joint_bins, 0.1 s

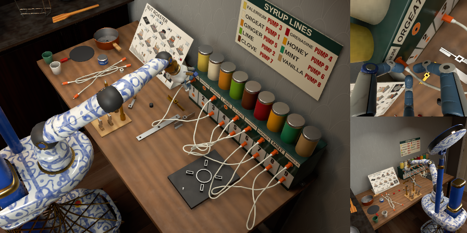R joints 38 54 63 74 116 -49 30, 750 -46 164, 56 0 -83, -83 -1 -56, 21, tips 0 -18 132, 16 10 132, -16 10 132. Torso joints 513. Base. Camera -15 -992 1324, 38 53 -76, 81 -59 0

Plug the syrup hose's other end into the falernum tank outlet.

128 128 128 129 128 128 128 38 128 128 128 128 128 128 128 128 128 128 128 128 128
